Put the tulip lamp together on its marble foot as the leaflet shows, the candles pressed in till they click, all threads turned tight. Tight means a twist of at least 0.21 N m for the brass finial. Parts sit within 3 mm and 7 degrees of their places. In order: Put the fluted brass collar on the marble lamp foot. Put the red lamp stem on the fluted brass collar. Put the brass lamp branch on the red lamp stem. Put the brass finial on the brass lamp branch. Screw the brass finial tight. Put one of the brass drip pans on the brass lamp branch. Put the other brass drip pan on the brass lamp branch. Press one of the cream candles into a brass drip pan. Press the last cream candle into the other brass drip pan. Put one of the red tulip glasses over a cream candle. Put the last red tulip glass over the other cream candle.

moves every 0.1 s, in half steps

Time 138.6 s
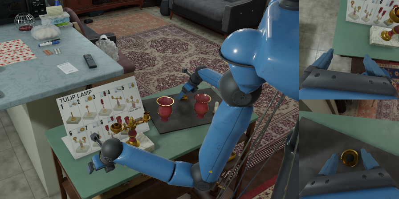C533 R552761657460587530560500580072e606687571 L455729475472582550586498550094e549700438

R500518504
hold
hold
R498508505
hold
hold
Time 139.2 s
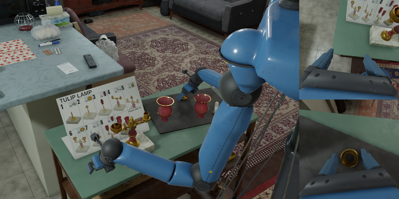C533 R552761657460586530560500580072e606687572 L455729475472582550586498550094e549700438

hold
R497506503500500500460
R497506503500500500460
R500508504498500501460
hold
R498508505500500500460
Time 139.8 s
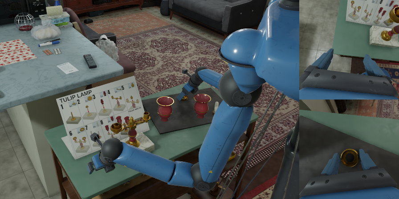C533 R553761657460586530560500580055e606687572 L455729475472582551586498550094e549700438

R498506505500500500460
R498506505500500500490
R498506505500500500490
R497496503500500500490
R496478502
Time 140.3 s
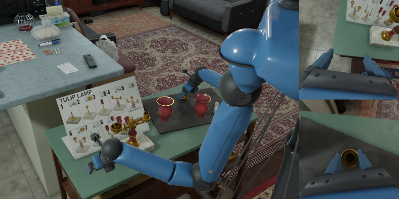C533 R552759657460586530560500580050e606688571 L455729475472582550586498550094e549700438

R490462489500496500500
R480452467499490498500
R470446450497488499500
R466440441498486501500
R461438434500484500500
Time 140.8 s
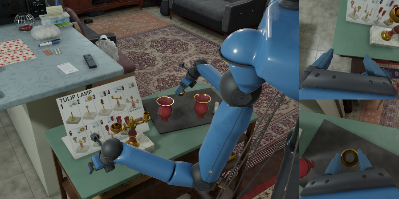C533 R546743644457587526552500585050e607693561 L455729475472582550586498550094e549700438

R459438431500482500500
R458440429498482501500
R457444427498482501500
R456448424498482501500
R455452422498482501500
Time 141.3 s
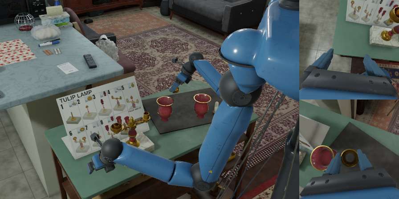C533 R534726623454587519538500593050e607696552 L455729475472582550586498550094e549700438

R452456421498482501500
R451460417498480501500
R450466415498480501500
R449470413498480501500
R451474413500478500500
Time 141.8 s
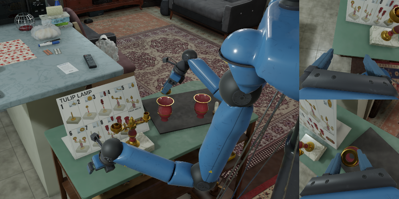C533 R521715599451586510520500598050e605697546 L455729475472582550586498550094e549700438

R450478411500478500500
R449480409498478501500
R451484408498476501500
R451488408498476501500
R453492407498476501500
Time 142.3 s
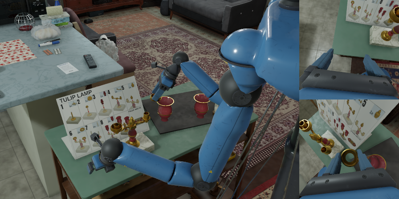C533 R507710573450586500499500600050e600697541 L455729475472582550586498550094e549700438

R454494409498474501500
R454498409500474500500
R460506419500476500500
R471518443498482501500
R483520468498490501500
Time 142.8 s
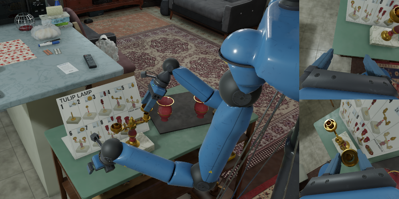C533 R497711552451586489478500598050e595696537 L455729475472582550586498550094e549700438

R493514490
R499510503
hold
R502504504
hold
hold
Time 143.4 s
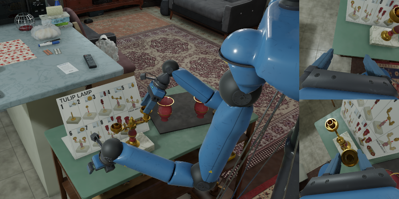C533 R497712551451586489478500598050e595696536 L455729475472582550586498550094e549700438

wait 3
R499502503
hold
hold
R502502504
hold
R500504504
R499514503
R499524503
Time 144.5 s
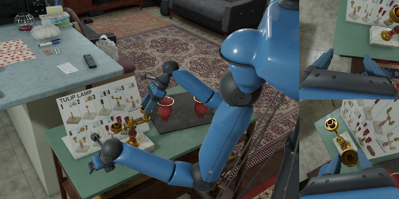C533 R497713551451586489478500598050e596697536 L455729475472582550586498550094e549700438

R502526504
R500524504
R499524503
R499524503
R499522503
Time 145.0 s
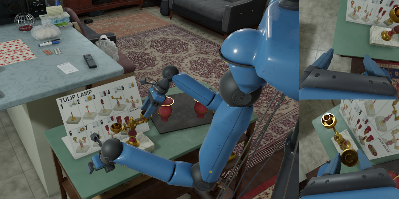C533 R497719551451586489478500598050e598697535 L455729475472582550586498550094e549700438

R500522504
hold
hold
R499504503
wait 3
R499504503499500498515
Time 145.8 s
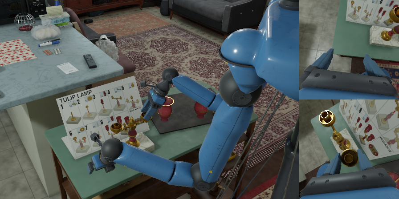C533 R497721551451586489478500598050e598698535 L455729475472582550586498550094e549700438

hold
hold
hold
hold
hold
R502492504
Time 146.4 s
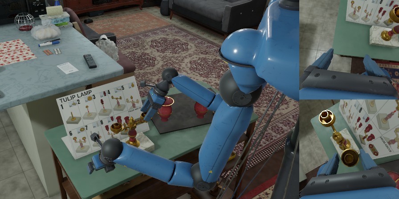C533 R497721551451587489478500598065e598697535 L455729475472582550586498550094e549700438

R500472504
R512464512
R538466524500504500500
R562476538499506498500
R577486548500508496500
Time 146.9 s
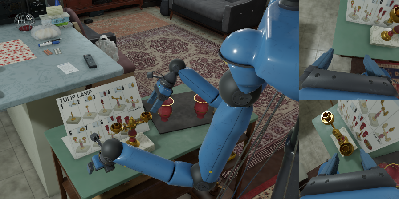C533 R507712557451587490481500598065e601698536 L455729475472582551586498550094e549700438

R585494555500510496500
R588498556501510497500
R587504554500510496500
R588508556500510496500
R588512556500510496500
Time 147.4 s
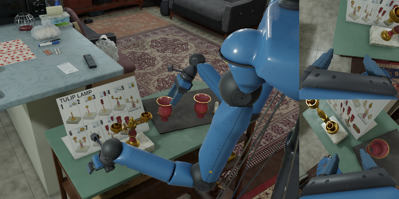C533 R531711571453588495491500600065e614701534 L455729475472582551586498550094e549700438

R588516556500512496500
R587520555500512496500
R587524555500512496500
R587528555500514496500
R587532555499514494500
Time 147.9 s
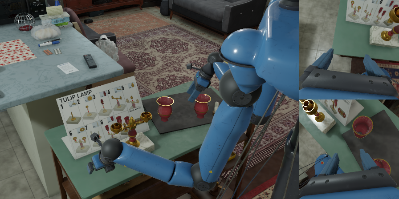C533 R556716584455589501503500600065e623702529 L455729475472582551586498550094e549700438

R585534555499512494500
R584536554500512496500
R584536554500512496500
R584536554500512496500
R584538554500512496500
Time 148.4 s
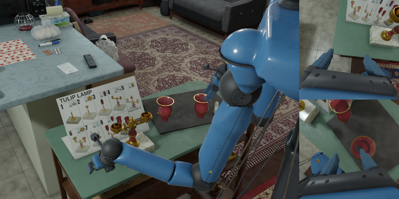C533 R579724598458591505514501599065e625702526 L455729475472582551586498550094e549700438

R584538554500512496500
R585538555499512494500
R585538555499512494500
R584538554500510496500
R584538554500510496500
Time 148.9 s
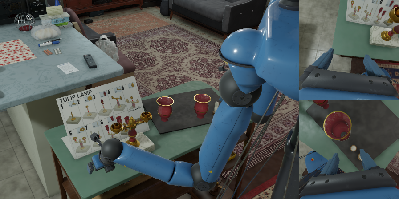C533 R603733611462592509524501597065e625702531 L455729475472582551586498550094e549700438

R575534549500510496500
R560528538500508496500
R539520526
R518514516499502498500
R506508508
